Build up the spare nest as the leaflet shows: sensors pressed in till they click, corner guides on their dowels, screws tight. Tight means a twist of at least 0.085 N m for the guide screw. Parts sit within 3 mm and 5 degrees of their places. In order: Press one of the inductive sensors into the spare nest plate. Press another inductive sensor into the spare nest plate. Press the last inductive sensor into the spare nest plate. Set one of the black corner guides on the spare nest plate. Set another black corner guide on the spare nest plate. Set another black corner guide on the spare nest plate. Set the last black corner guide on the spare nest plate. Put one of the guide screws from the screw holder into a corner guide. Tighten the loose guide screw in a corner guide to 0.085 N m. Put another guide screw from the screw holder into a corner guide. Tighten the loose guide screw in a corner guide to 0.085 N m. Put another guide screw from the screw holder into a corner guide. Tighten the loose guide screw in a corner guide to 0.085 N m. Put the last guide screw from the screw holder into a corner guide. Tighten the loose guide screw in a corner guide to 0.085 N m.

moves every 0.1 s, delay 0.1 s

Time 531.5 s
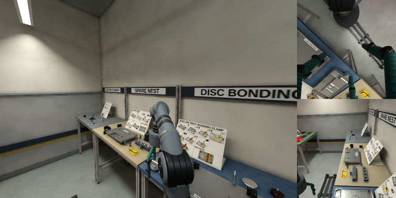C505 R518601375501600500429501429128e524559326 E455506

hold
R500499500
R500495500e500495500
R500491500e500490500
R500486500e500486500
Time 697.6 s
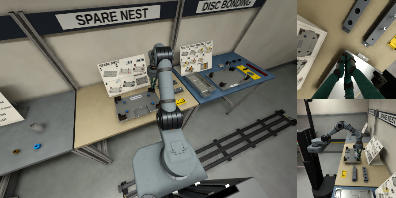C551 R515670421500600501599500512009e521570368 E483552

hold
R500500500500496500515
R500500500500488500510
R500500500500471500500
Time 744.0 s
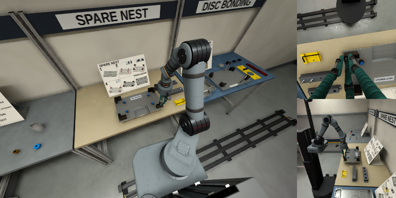C551 R532670377500600501452501412019e544551341 E483552

R500500500500446500500
R500500500500445500500
R500500500500445500500
R500500500500446500500
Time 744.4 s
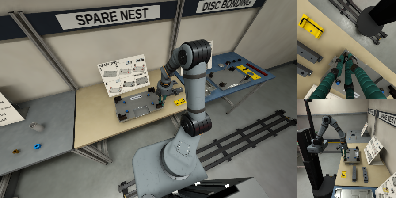C551 R532670377500600500522500402019e544552341 E483552

R500500500500450500500
R500500500500469500500
R500500500500489500500
hold
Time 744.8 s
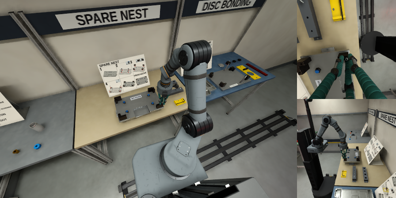C551 R532670377501600500584500446019e545552341 E483552

hold
R500500500500505500482
R500500500500512500500
R500500500500529500500
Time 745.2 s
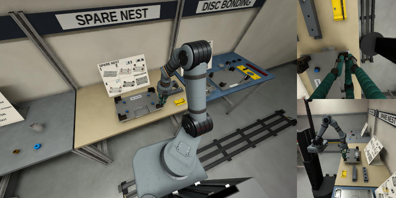C551 R532670377501600500584500446017e544552341 E483552

R500500500500546500500e502501499
R500500499500553500500
R500500499500554500500
R500500500500554500500
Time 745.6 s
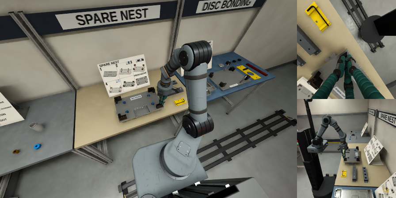C551 R532670377500600500548500412009e545552341 E483552

R500500500500554500500
R500500500500555500500
R500500500500555500500
R500500500500554500500
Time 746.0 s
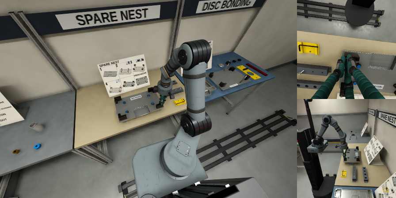C551 R532671377500600500458500409009e544552341 E483552

R500499500500554500500
R500499500500554500500
R500500500500554500500
R500500500500554500500
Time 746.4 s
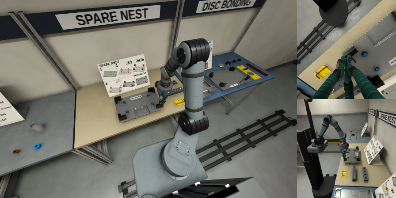C551 R532671377500600500405500469009e543551342 E483552

R500500500500554500500
R500499500500554500500
R500499500500552500500
R500499500500539500500
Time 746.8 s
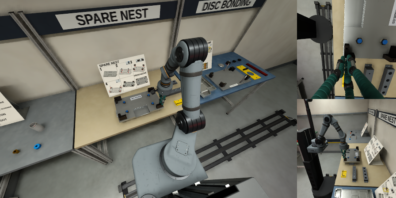C551 R532671377500600500413500549009e541550342 E483552

R500499500500525500500
R500499500500519500500
R500499500500518500500
R500499500500518500500
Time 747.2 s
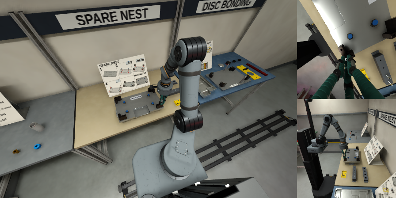C551 R532671377500600500444500583009e540550342 E483552

R500499500500517500500e502501499
R500499500500517500500
R500499500501518500500
R500499500500518500500
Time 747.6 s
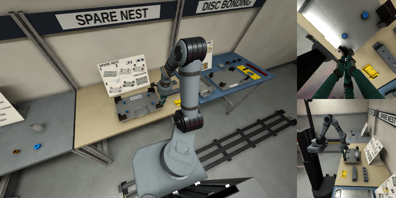C551 R532671377500600500468500595009e540550342 E483552

R500499500500518500500
R500499500500518500500
R500499500500517500500
R500499500500517500500
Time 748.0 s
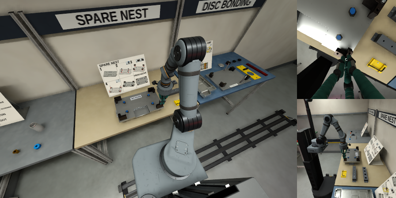C551 R532671377500600500496500600009e540549342 E483552

R500499500500518500500
R500499500500518500500
R500499500500518500500
R500499500500518500500
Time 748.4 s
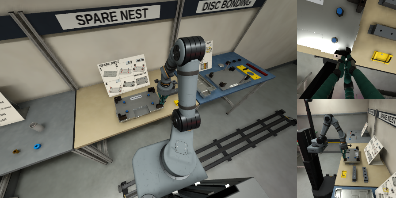C551 R532671377500600500523500597009e539549343 E483552

R500499500500520500500
R500499500500533500500
R500499500500546500500
R500499500500552500500
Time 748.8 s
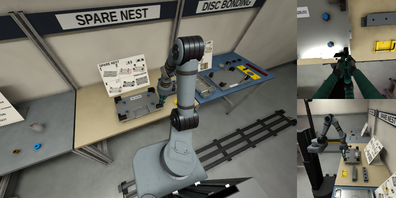C551 R532671376500600500557500582009e538549343 E483552

R500499500500550500500
R500499500500532500500
hold
hold
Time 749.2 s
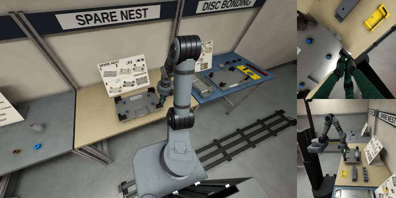C551 R532671376500600500595500532009e536548343 E483552

hold
hold
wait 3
R500499500500496500514
R500499500500488500510
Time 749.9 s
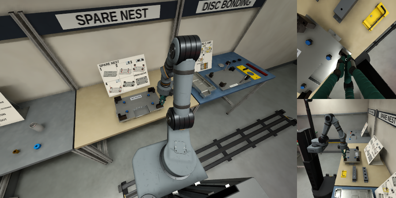C551 R532671376500600500596500529009e536548343 E483552

R500499500500471500500
R500500500500455500500e507501499
R501500500500447500500
R501500499500446500500
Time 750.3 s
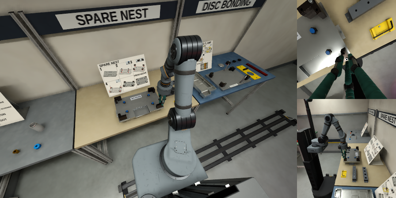C551 R532670377500600500576499565019e538549343 E483552

R500500500500446500500
R499500500500446500500
R500500500500446500500
R500500499500446500500
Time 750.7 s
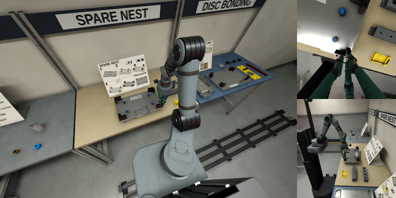C551 R532670377501600501504499600019e539549342 E483552

R500500499499446501500
R500500500499446500500
R500500501500446500500
R500500500500446501500
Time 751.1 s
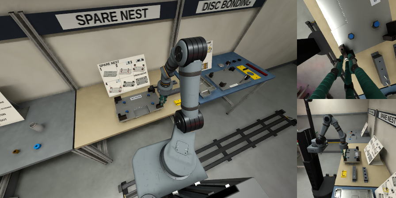C551 R532670377501600500429500571019e541550342 E483552

R500499500500446501500
R500499500500446500500
R500500500500445500500
R500501500500445500500
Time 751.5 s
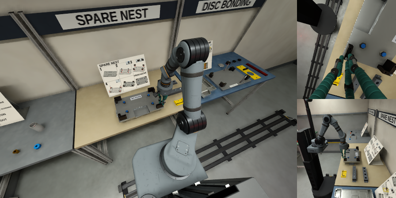C551 R532670377500600501400500506019e542550341 E483552

R500500500500446500500
R500500500500446500500
R500500500500446500500
R500500500500446500500
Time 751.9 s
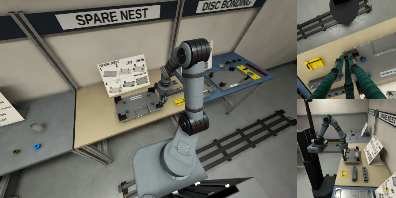C551 R532670377500600501435501424019e543551341 E483552

R500500500500446500500
R500500500500446500500
R500500500500446500500e504504499
R500500500500446500500
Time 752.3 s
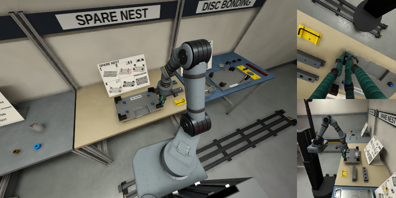C551 R532670377500600500512500401019e544551341 E483552

R500499499500445500500
R500499500500449500500
R500500501500469500500
R500501500500489500500
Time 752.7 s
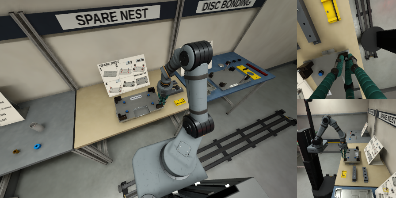C551 R532670377500600500580500440019e545552340 E483552

hold
R500500500
R500499500500502500482
R500500500500505500500
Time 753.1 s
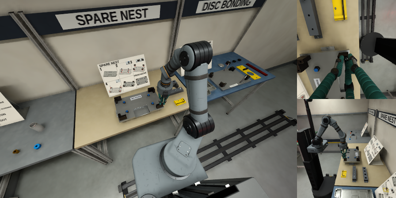C551 R532670377500600500586500448019e545552340 E483552

R500500500500511500500
R500500500500529500500
R500500499500546500500
R500500500500553500500
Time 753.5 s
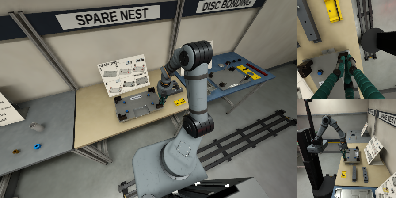C551 R532670377500600500572500430010e545552340 E483552

R500500500499554500500
R500500500499554500500
R500500500500555500500
R500500500500555500500
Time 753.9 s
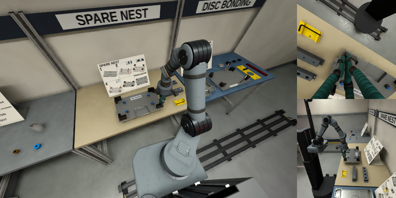C551 R532670377500600500499500400009e544551341 E483552

R500500500500554500500
R500500500500554500500e501500499
R500500500500554500500
R500500500500554500500
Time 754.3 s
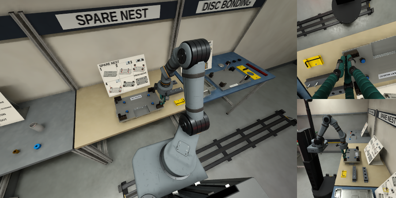C551 R532670377500600500425500433009e544551341 E483552

R500500500500554500500
R500500500500554500500
R500500500500555500500
R500500500500555500500
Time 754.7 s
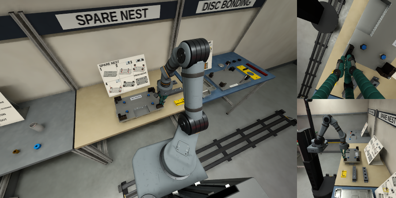C551 R532670377500600500400500509009e543551342 E483552

R500500500500554500500
R500500500500554500500
R500500500500554500500
R500500500500554500500
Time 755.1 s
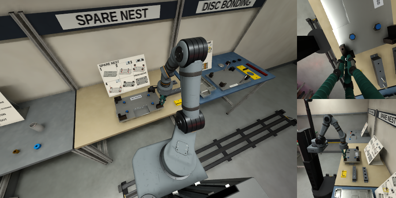C551 R532670377500600500440500580009e541550342 E483552

R500500500500552500500
R500500500500539500500
R500500500500526500500
R500500500500519500500
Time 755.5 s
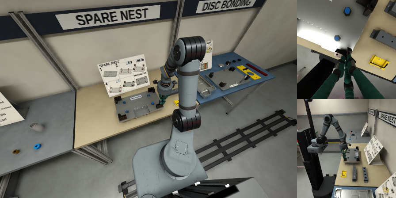C551 R532670377500600500508500600009e539549343 E483552

R500500500500518500500
R500500500500518500500
R500500500500517500500
R500500500500517500500
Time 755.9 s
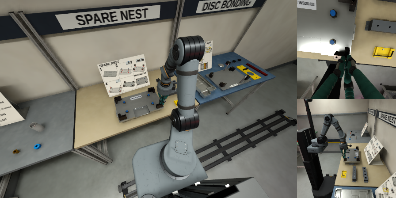C551 R532670377500600500537500593009e539549343 E483552

R500500500500518500500
R500500500500518500500
R500500500500518500500e501501499
R500500500500518500500
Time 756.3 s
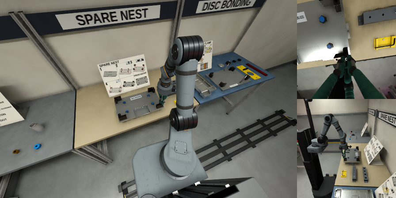C551 R532670377500600500560500580009e538549343 E483552

R500500500500520500500
R500500500500533500500
R500500500500543500500
R500500500500530500500
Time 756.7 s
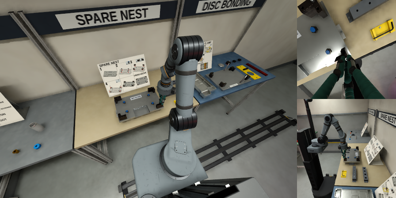C551 R532670377500600500585500552009e537548343 E483552

hold
hold
hold
hold
hold
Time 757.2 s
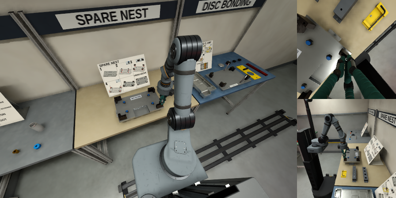C551 R532670376500600500596500528009e537548343 E483552

hold
R500501500
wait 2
R500501500500496499515
R500501500500488499510
R500501500500471500500
R500500500500455500500
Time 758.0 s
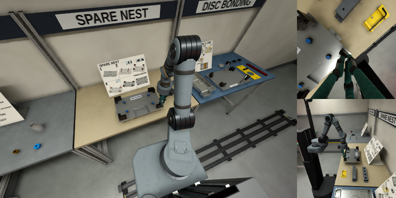C551 R532670377501600500594499533012e536548343 E483552

R501499500500447500500
R500499500500446500500
R500500500500446500500
R500500500499446500500
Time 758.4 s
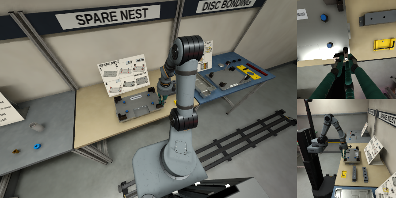C551 R532670377501600501553499585019e538549342 E483552

R500500500499446501500
R500500500500446501500e509502499
R500500500500446500500
R500500500500446500500
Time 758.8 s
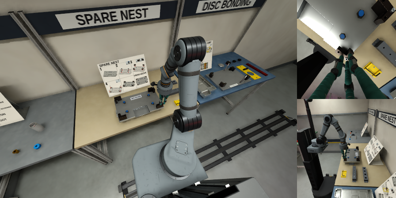C551 R532670377501600500464500593019e541550342 E483552

R500500500500446501500
R500500500500445501500
R500500500500446500500
R500500499500446500500
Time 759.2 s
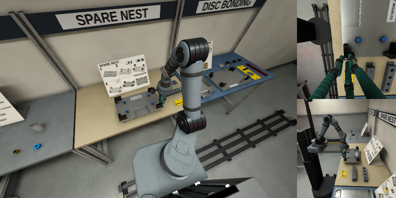C551 R532671377500600501407500537019e542550342 E483552

R500500500499446500500
R500500500500446500500
R500500500500446500500
R500500500500445500500
